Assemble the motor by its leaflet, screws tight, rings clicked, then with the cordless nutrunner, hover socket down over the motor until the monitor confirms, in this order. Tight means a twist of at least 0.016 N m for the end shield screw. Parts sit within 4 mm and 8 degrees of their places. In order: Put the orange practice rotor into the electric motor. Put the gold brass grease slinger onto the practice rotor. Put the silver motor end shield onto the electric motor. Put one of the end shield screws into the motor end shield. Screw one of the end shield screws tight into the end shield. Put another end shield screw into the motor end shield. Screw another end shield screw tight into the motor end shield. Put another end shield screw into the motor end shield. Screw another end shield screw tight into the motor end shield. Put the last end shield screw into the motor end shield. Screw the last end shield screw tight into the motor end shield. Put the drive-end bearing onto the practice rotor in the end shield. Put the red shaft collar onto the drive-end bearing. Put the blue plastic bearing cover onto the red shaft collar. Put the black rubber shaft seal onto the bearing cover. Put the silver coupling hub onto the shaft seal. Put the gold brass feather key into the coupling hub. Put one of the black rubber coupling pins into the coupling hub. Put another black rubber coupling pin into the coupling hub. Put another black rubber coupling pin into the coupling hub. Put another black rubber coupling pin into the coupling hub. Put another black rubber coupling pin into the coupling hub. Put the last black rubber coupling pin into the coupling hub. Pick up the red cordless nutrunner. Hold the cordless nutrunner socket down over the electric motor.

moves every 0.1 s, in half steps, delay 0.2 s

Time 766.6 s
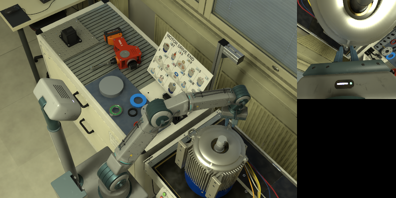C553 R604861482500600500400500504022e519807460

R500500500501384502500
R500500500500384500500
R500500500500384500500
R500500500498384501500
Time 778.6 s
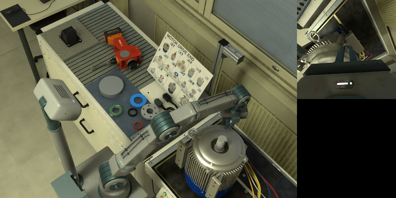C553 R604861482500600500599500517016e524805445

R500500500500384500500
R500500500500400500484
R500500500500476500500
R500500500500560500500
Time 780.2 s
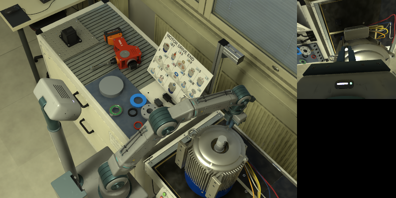C553 R604861482500600500547500412010e523805450

R500500500499616498500
R500500500499616498500
R500500500500616500500
R500500500500618500500
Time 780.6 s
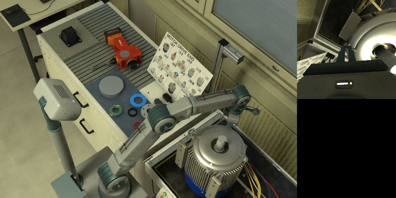C553 R604861482500600500466500406010e522805453

R500500500499618498500
R499500498499616498500
R499500498499616498500
R499500498500616500500
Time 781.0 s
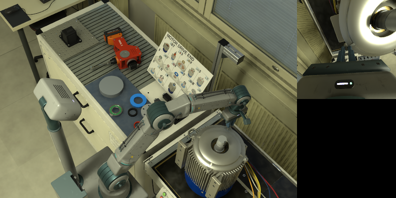C553 R604861482500600500407500463010e520806457

R498500499500616500500
R498500499500610500500
R498500499498570499500
R498500499498528501500
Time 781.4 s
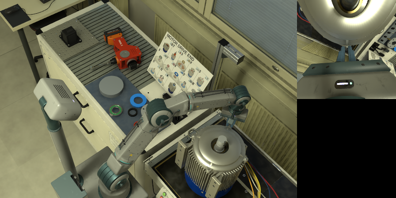C553 R604861482500600501410500543010e519807461

hold
R498500499500500500500
hold
hold
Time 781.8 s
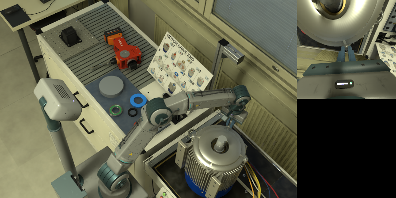C553 R604861482500600500421500562010e519807463

R500500500500500500500
hold
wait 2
R498500499500452500510
R498500499501406502506
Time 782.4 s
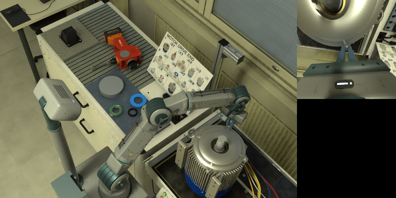C553 R604861482501600500422500562010e519807463

R498500499499384502500
R502498499500382500500
R501498502500382500500
R500500500500384500500
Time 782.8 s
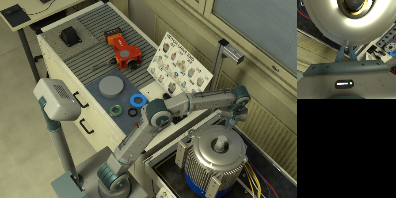C553 R604861481500600500401500514016e519807460

R500500500501384502500
R500500500499384502500
R500500500500384500500
R500500500500384500500
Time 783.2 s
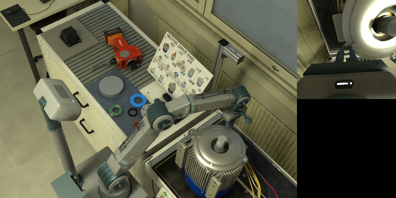C553 R604861482500600501424500436016e520806456

R499500498500384500500
R500500500501384502500
R500500500501384502500
R500500500500382500500
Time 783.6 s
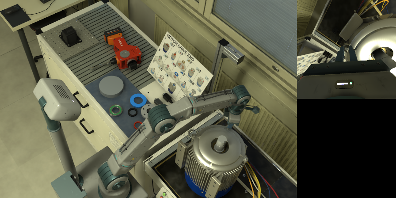C553 R604861482500600500496500400016e522805452

R500500500500382500500
R500500500500384500500
R502500499500384500500
R499500498500384500500
